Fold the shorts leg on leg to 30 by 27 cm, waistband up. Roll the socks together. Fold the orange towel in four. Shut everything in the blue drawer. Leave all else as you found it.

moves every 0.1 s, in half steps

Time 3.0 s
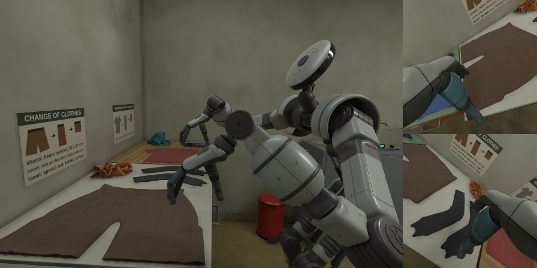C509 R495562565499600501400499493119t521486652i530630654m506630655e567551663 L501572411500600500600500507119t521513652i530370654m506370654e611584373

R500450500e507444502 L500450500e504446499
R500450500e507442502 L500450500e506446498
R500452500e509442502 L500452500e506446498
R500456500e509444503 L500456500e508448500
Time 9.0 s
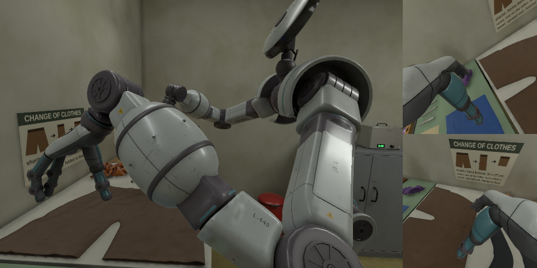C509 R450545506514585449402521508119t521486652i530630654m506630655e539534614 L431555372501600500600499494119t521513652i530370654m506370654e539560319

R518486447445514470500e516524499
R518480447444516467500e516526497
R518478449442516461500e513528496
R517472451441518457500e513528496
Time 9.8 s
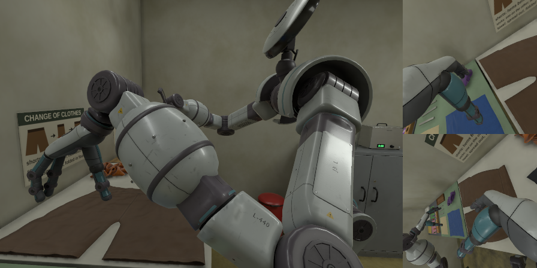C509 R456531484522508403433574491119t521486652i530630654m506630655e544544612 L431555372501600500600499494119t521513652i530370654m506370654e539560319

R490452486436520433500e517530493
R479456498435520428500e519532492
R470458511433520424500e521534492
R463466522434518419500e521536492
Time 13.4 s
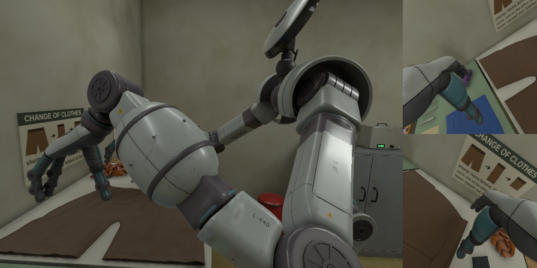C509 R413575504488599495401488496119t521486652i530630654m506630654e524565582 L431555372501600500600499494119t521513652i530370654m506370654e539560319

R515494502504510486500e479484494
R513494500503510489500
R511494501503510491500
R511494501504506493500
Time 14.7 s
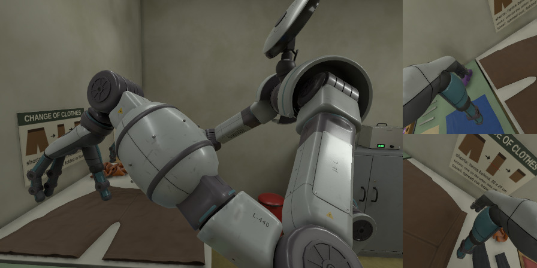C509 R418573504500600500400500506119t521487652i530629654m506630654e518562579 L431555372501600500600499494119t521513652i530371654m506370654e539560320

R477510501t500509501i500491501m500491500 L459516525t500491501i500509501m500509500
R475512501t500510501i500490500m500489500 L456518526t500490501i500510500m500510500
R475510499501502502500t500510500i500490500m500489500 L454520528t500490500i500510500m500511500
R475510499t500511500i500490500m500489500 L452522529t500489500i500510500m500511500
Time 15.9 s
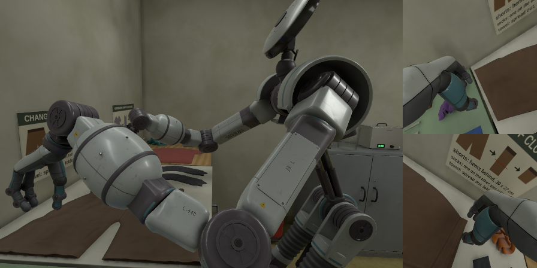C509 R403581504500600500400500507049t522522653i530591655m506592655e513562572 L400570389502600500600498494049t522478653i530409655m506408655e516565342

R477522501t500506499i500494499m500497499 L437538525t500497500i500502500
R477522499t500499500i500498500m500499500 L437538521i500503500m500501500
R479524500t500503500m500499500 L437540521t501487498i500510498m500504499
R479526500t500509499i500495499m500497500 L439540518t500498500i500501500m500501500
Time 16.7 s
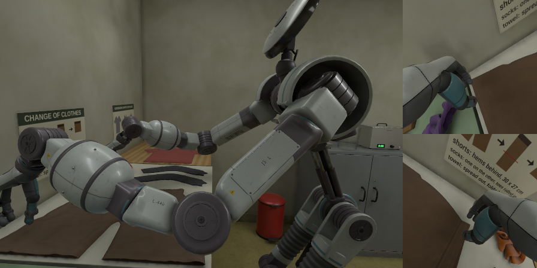C509 R394592504500600500400500507039t522528653i530588655m506588654e511564568 L374587397501600500600499494040t522472653i530412655m506412654e503564359

R485526500 L451540510
R487526500 L453538510
R490524501 L455538509
R492522500 L459538508
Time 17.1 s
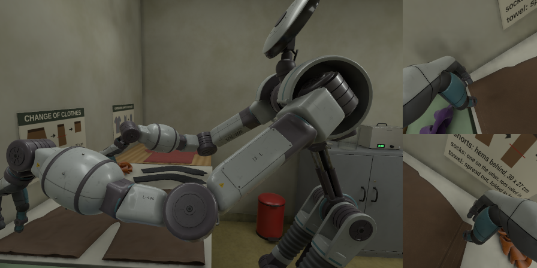C509 R391597504500600500400500506040t522528653i530588655m506588654e511565566 L364595399501600500600499494040t522472653i530412655m506412654e497562367

R494520500 L462532505
R494520500 L468528503
L480518502
hold
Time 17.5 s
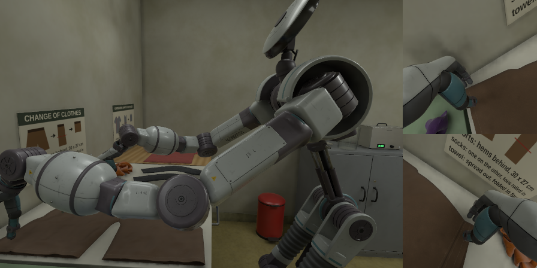C509 R390601504500600500400500506040t522528653i530588655m506588654e511566565 L358600401501600500600499494040t522472653i530412655m506412654e493560373

hold
hold
hold
R500506500 L498506501
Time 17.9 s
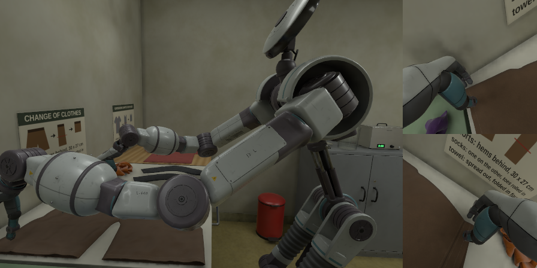C509 R390600504500600500400500506040t522528653i530588655m506588654e511566565 L358600400500600500600500494040t522472653i530412655m506412654e494560372

R500516500 L494514500
R500524500 L492522500500502500500
R499528502 L490526501
R498528501 L490528501
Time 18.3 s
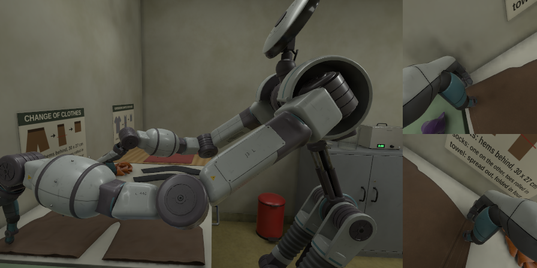C509 R390604504500600500400500506040t522528653i530588655m506588654e512568564 L356604400500600500600500493040t522472653i530412655m506412654e493560374

R500526500 L488526502
R500520500 L492520500
R500518500 L496516499
R500516500499500498500 L498514499t500498500
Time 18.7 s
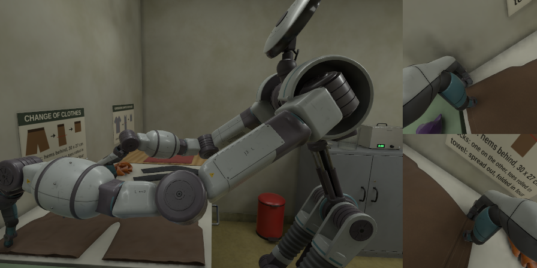C509 R390607504500600500400500506039t521528653i530588655m506588654e512568563 L355607401500600500600500493041t521473653i530412655m506412654e492559376

R498512501
L497512497
Rt501498501 L497510497
R498510501
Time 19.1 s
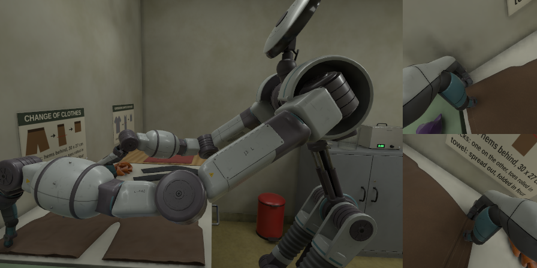C509 R390607504501600500400501506039t521529653i530588655m506588654e512568563 L355607401501600500600499493041t521473653i530412655m506412654e492559376

R498508501 L498508499
Rt501498501
Rt501497501 Lt500498499
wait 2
Rt501497501 Lt500497500
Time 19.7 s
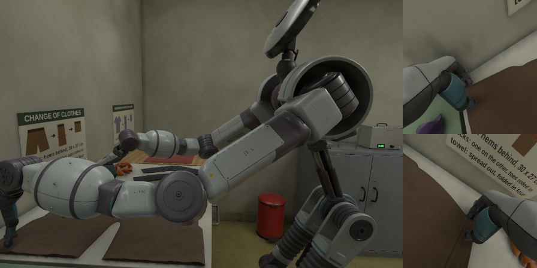C509 R390607504501600500400501506039t521528654i530588655m506588654e512568563 L355607401501600500600499493041t521473653i530412655m506412654e492559376

R500508500
L498506499
hold
Rt501497500
hold
R498510501499500498500 L498508499499500498500
R498512501500500494500t501497500 L496510499500500494500
R496512501499500490500 L496512499500500492500
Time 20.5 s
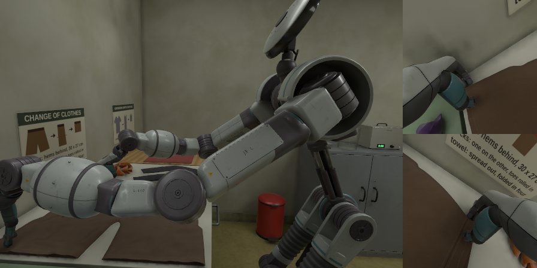C509 R390607504502600500400503506040t521528653i530588655m506588654e512568563 L355607401503600500600497493040t522472653i530412654m506412654e491558377

R498512501499500490500 L496512499500500492500t500498500
hold
R500512500 L499512498499500496500
Rt500501500 L500512500499500496500t500501500i500498501
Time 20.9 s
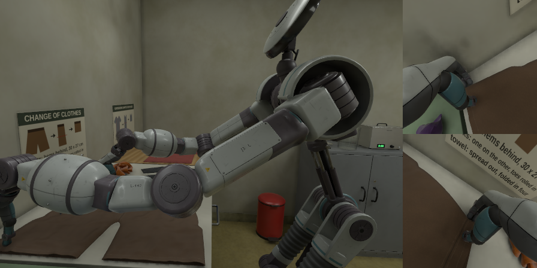C509 R390607504506600499400506506042t522526653i530588654m506588654e510567562 L355607401505600500600495493038t522470653i530413654m506412654e489556379

Rt500502500 Lt500502500
Li500498501
hold
Ri501501501 Li501497501
hold
Li501496501
R500512500
hold
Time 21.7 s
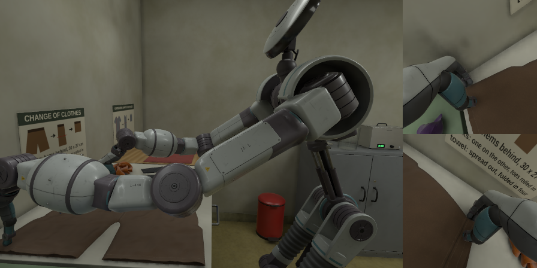C509 R390607504506600499400506507040t522527653i530588655m506588654e510567562 L355607400506600500600494493040t522472653i530413655m506412654e489555379

R500512500501500498500t499504500i500496500m500497500 L500514500500500500500t500497500i500503500m500503500
R502512499502500501500t499505500i500494500m500496500 L500512500501500502500t500495500i500505500m500505500
R502512499501500502500t500505500i500494500m500496500 L502512499499500502500i500505500
Rt500505500i500493500m500496500 L502512499t500496500i500505500m500505500
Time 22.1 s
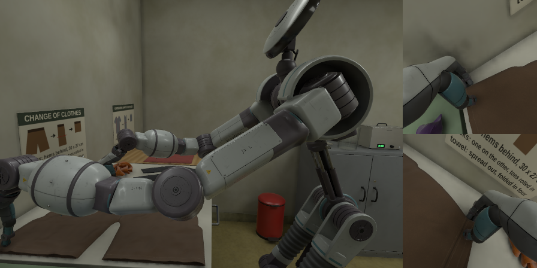C509 R390607504503600499400503507032t521531653i530584655m506584654e511568562 L354607400503600500600497494032t522468653i530416655m506416654e490557378

Rt500505500i500493500m500496501 Lt500496500i500506500m500505500
Ri500493499m500496500 Li500506500m500505500
Rt500505500i500492499m500495500 Lt500496500i500506500m500505500
Rt500506500i500493500m500494500 Lt500496500i500507499m500505500
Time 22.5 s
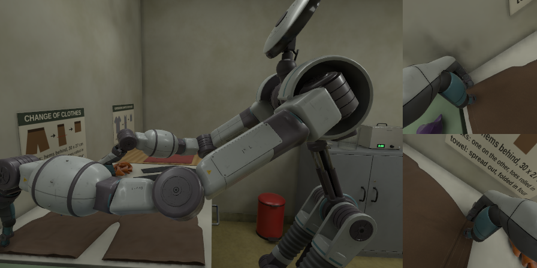C509 R390607504504600499400504507022t521534654i530576655m506579655e511568562 L354607400503600500600497494023t522465653i530421655m506422654e490557378

R498510501502500499500t500506500i500495500 Lt499496500i500507499m500505500
Rt500502499i500494500m500495500 Lt499495500i500507500m500505500
R499512502i500493499m500494499 Lt499495500m500505500
Lt500494500i500505500m500505500
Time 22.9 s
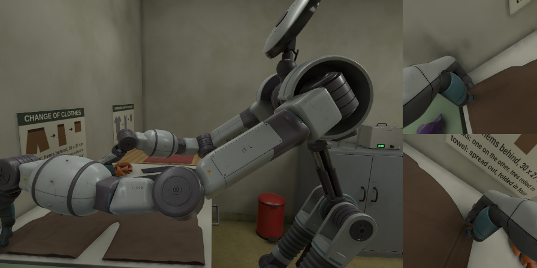C509 R390607504504600499400504507014t521535653i530569655m506572654e511568562 L355607400504600500600496494013t522461654i530428655m506428655e490557378

Ri500494500m500495500 Lt500494500i500507500m500505500
Ri500495500m500496500 Lt500493500i500507500m500505500
Ri500494500m500496500 Lt500498499i500508499m500506500
Ri500494499m500495500 Li500508498m500506500
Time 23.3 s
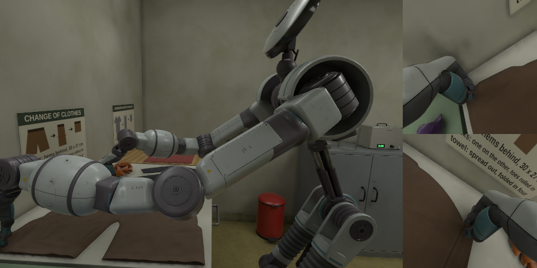C509 R390607504504600499400504507010t521535653i530565655m506567654e511568562 L355607400504600500600496494004t522459654i530435655m506435655e490557378

Rm500495500 Lm500506500
Rm500495500 Lt500490498i499505498m500501499
R499512502t501508499i499494498m500498499 Lt502476493i499512495m500504497
Rt502522494i498485494m500495496 Lt504464486i498519490m500507494
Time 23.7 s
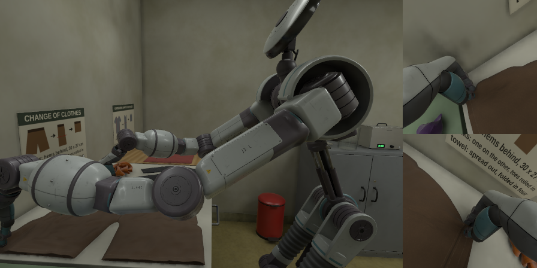C509 R390607504504600499400504507005t521536653i530561654m506563654e511568562 L355607401504600499600496493000t522454653i530439654m506437654e490557378

Rt504535488i498478490m501491494 Lt504463484i499522489m501510494
Rt504538485i499477488m501490494 L498512499
hold
L499512498500500500500
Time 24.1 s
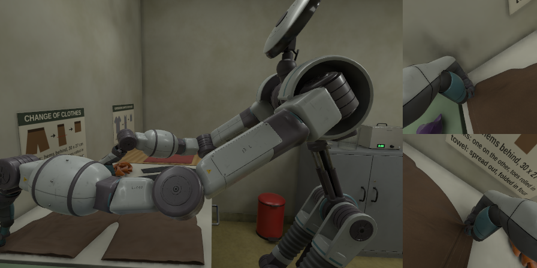C509 R390607504504600499400504507000t521540652i529560654m507560652e511568562 L355607401504600500600496493000t521452652i529441653m506437654e490557378

Rm500492496
Rt504535486 Li499521490
Rm500491496
R499508502 Lm500511494
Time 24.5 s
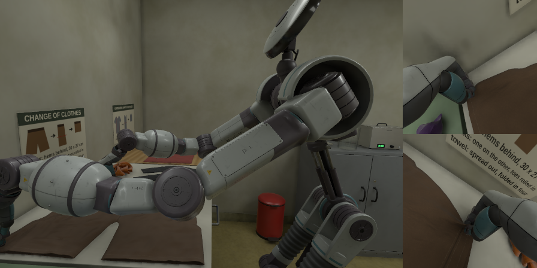C509 R390607504504600499400504507000t521540652i529560654m505559652e511568562 L355607400503600500600497493000t521452652i530441653m507437654e490557378

R499504502501500502500t504536486 L500504500500500500500
R501498502501500504500m502492496 L502496499501500502500t505466485
R503490503502498506500 L506486498499500504500m502511494
R505484503502498506500 L510476497499500504500
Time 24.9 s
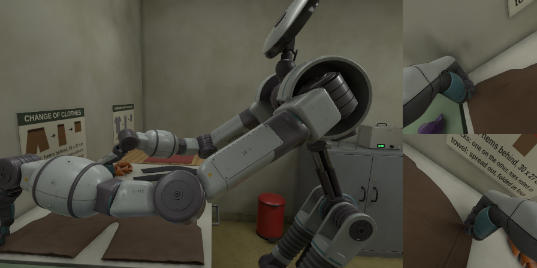C509 R391606504502600500400502506000t522541653i529561654m506559653e512568563 L355605400502600500600498493000t521451652i530441654m506437654e491558376

R507480502502500506500m501491495 L512470498i498521489m502512494
R508478500 L512468498501500502500
R509480502m500490495 L515472500
R509482502 L514476498
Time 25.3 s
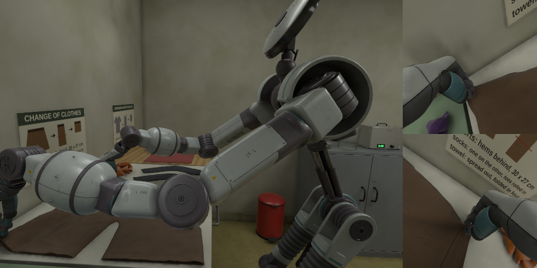C509 R392602504500600501400500506000t522541653i529561654m507559653e513568565 L358599400500600500600500493000t522452653i530441654m508436655e493560373

R510486499 L514480498
R508490500t504536485 L514484498
R506494500
hold
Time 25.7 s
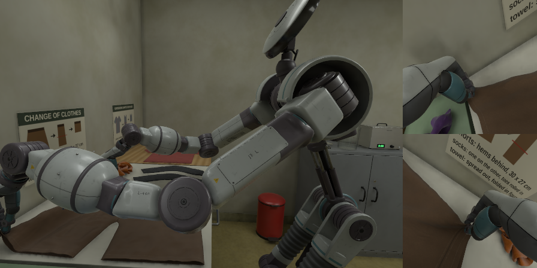C509 R394599504500600501400500506000t522541653i529561654m505558653e513567566 L360596400500600500600500493000t522452653i530441654m508436655e495560370

L500502500
hold
L500500500
hold
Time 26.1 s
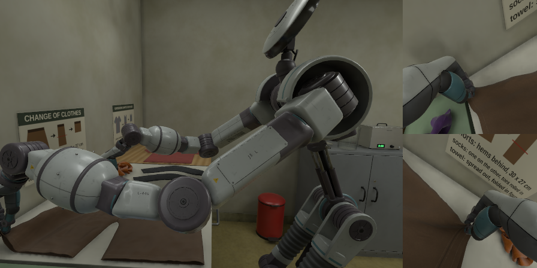C509 R393599504500600501400500506000t522541653i529561654m505558653e513567566 L360596400500600500600500493000t522452653i530441654m508436655e495560370

L502496499
R502492501498500501500 L506484500
R504484501499500502500 L510468499501500502500
R508476500 L516454499
